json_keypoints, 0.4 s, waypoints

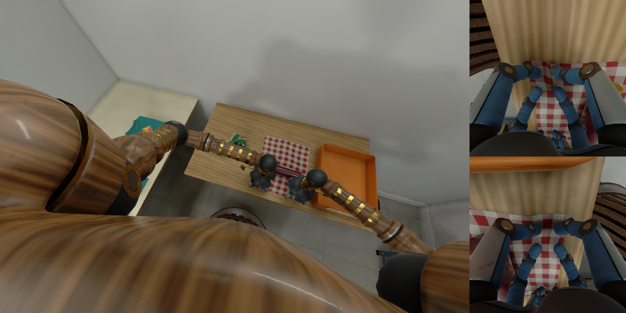R 390 -246 838, 0 0 -100, -68 73 0, 38, tips 0 -28 178, 29 0 179, 0 30 178, -30 0 179. L 394 -40 838, 0 0 -100, 72 69 0, 37, tips 0 27 179, 28 0 179, 0 -29 179, -29 -1 179. Base. Camera 91 17 1780, 40 13 -91, 30 -95 0
{"right": {"points": [389.7, -246.8, 958.1, 409.7, -267.6, 838.0, 369.7, -224.9, 838.1], "thumb": [0.0, -28.3, 178.2], "index": [29.2, 0.1, 178.6], "middle": [0.3, 29.8, 178.3], "ring": [-29.7, 0.2, 178.6]}, "left": {"points": [393.9, -39.1, 958.4, 414.1, -20.2, 838.3, 373.3, -59.3, 838.6], "thumb": [0.0, 27.2, 178.5], "index": [28.4, -0.1, 178.6], "middle": [0.0, -29.0, 178.6], "ring": [-29.4, -0.7, 178.8]}, "base": [0.0, 0.0, 0.000]}

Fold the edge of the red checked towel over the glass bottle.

{"right": {"points": [393.0, -244.6, 952.8, 408.7, -261.7, 832.7, 376.5, -227.4, 832.8], "thumb": [0.0, -22.4, 178.6], "index": [20.6, 0.1, 179.1], "middle": [0.2, 23.2, 178.7], "ring": [-27.6, 0.2, 178.1]}, "left": {"points": [397.0, -40.9, 953.7, 412.8, -25.5, 833.7, 380.7, -56.3, 833.8], "thumb": [0.0, 20.5, 178.3], "index": [22.2, -0.1, 178.4], "middle": [0.0, -22.4, 178.4], "ring": [-22.1, 0.4, 178.7]}}
